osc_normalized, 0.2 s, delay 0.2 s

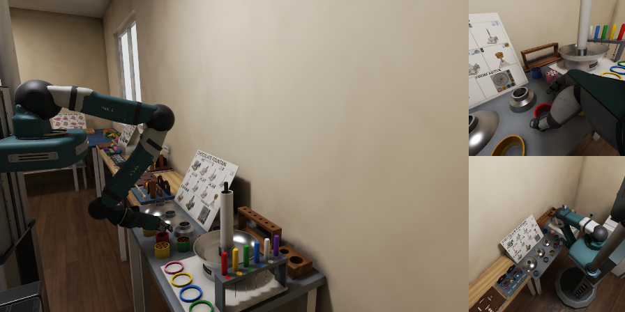R 380 58 63, 49 56 -67, 76 -65 0, 44, tips 15 6 125, 15 87 125, 6 43 74. Base. Camera 325 -962 564, 31 92 -22, 95 -32 0

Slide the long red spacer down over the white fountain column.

[-0.001, 0.001, -0.063, 0.000, 0.000, 0.000, 0.17, 0.000, 0.029, 0.001, 0.001, -0.036, 0.001, 0.000, 0.000, 0.000, 0.000, 0.000, 0.000]
